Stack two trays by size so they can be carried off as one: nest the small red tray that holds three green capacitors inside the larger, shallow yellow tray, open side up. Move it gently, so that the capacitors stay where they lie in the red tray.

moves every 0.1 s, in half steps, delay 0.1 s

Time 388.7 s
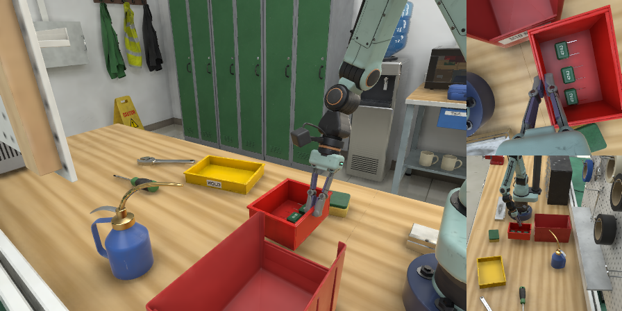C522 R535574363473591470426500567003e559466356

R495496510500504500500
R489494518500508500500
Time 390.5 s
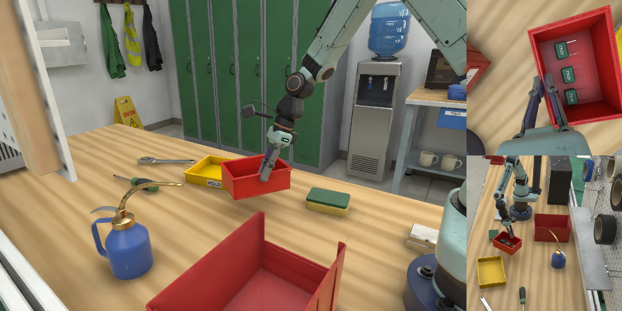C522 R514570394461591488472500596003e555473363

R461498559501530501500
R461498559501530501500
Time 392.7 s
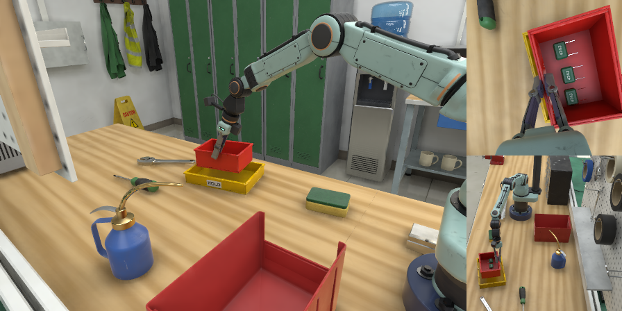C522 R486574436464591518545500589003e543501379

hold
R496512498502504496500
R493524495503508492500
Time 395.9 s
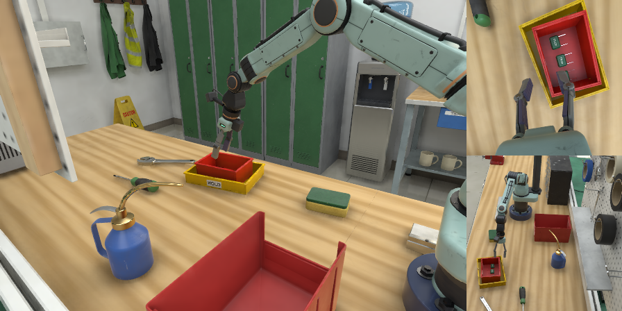C522 R491568430472593525556495583040e542490371

hold
hold
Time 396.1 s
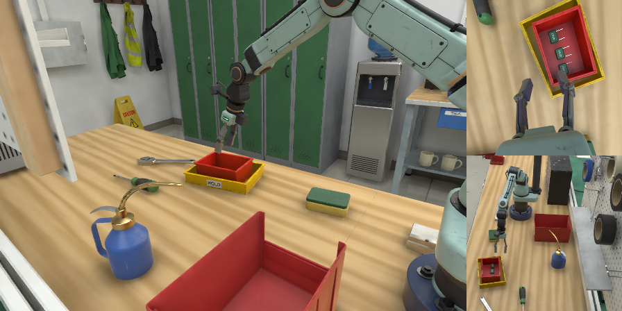C522 R493564427473593525558495581040e544485369

hold
hold
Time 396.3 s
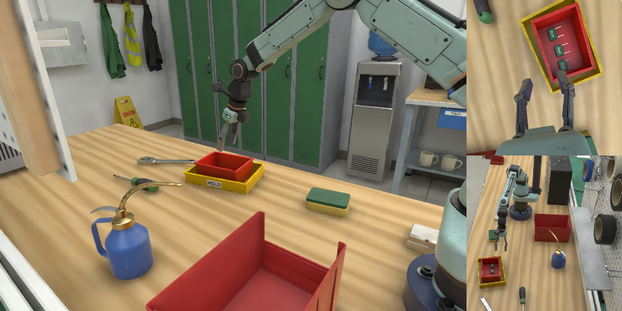C522 R494563426474593525559495580040e545483367

hold
hold
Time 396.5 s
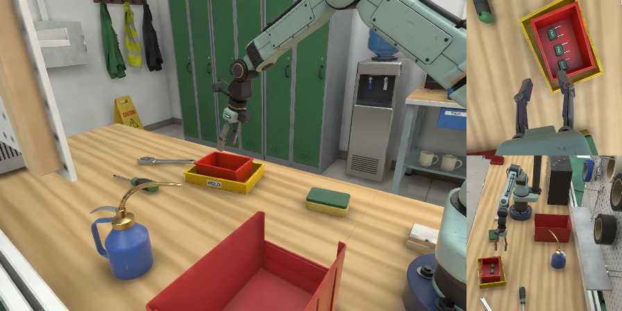C522 R494563426474593525559495580040e545483367

hold
hold
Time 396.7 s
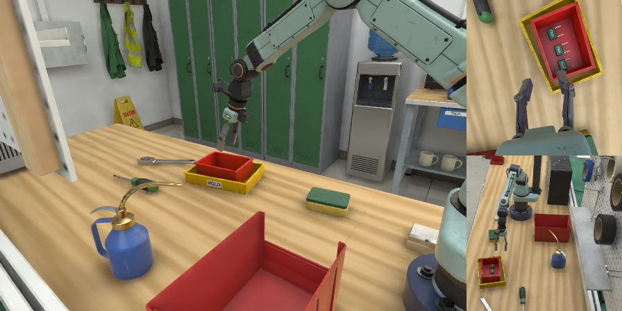C522 R494563426474593525559495580040e545483367

hold
hold
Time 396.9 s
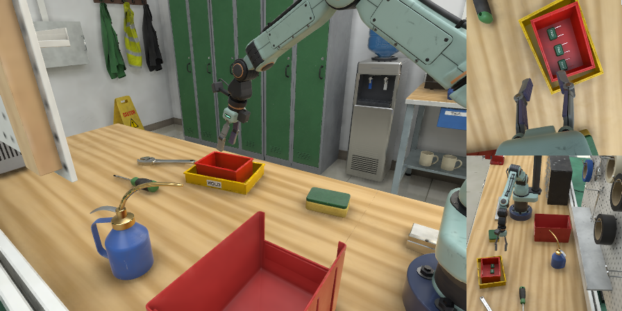C522 R494563426474593525559495580040e545483367

hold
hold
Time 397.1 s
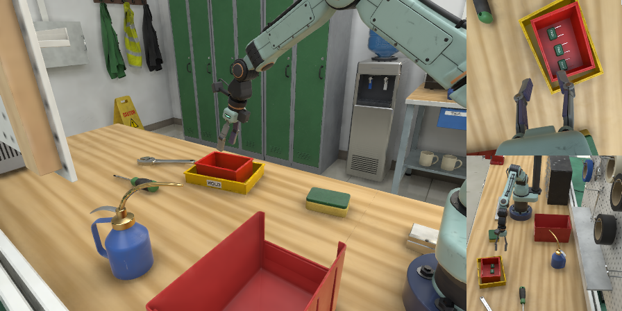C522 R494563426474593525559495580040e545483367

done
